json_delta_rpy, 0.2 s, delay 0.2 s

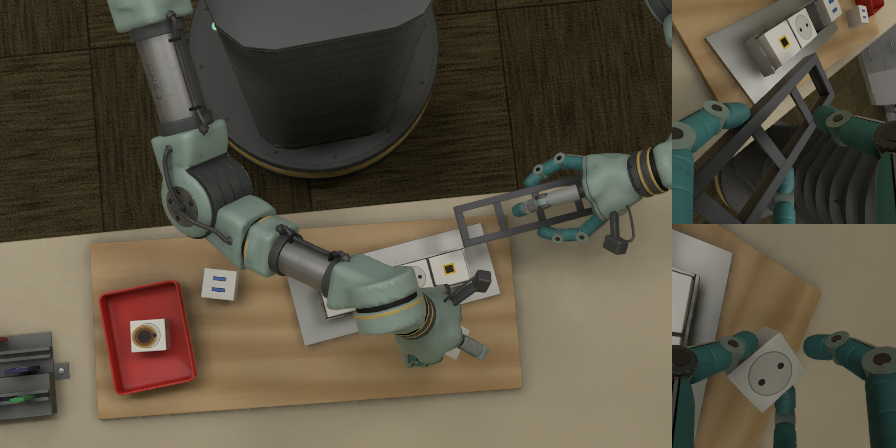R 634 88 122, 31 40 -86, 95 -19 25, 44, tips 0 -31 147, 23 13 145, -28 18 147. L 478 230 130, 6 -76 -65, 3 -65 76, 58, tips 0 34 147, 33 -19 147, -34 -20 147. Base. Camera 556 -69 1354, -9 2 -100, 19 98 1

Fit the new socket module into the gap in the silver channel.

{"right": {"position": {"x": -17.6, "y": -14.4, "z": 0.3}, "rotation": {"roll": 0.1, "pitch": 0.3, "yaw": 8.4}, "grip": 0.19, "thumb": {"thumb_x": 0.0, "thumb_y": -3.4, "thumb_z": 0.7}, "index": {"index_x": 3.7, "index_y": 2.4, "index_z": 1.1}, "middle": {"middle_x": -4.5, "middle_y": 1.9, "middle_z": 1.8}}, "left": {"grip": 0.30}}
